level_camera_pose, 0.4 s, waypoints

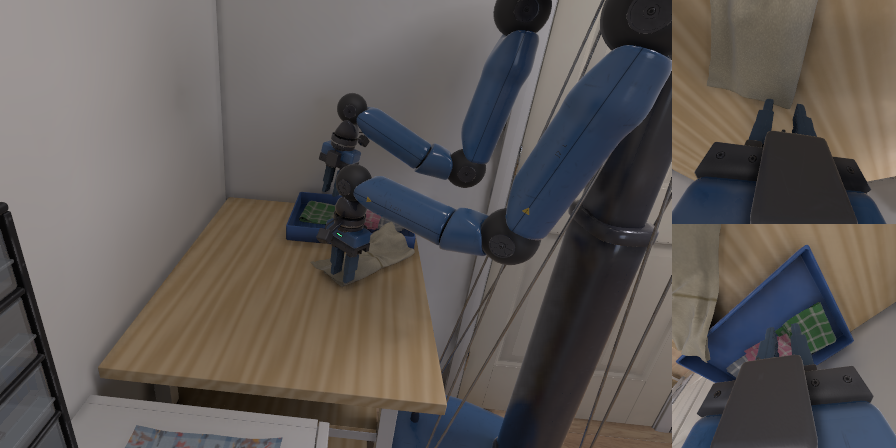R 17 446 1121, -17 99 3, -85 -16 50, 22. L 50 546 862, -3 100 4, 68 5 -73, 30. Base. Camera 583, 3 44 90, 100 -6 0
R504612530483599503415484550022 L513636466497600504568505427030 B500500500

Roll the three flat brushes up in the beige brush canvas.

L513643466497600504567505426030
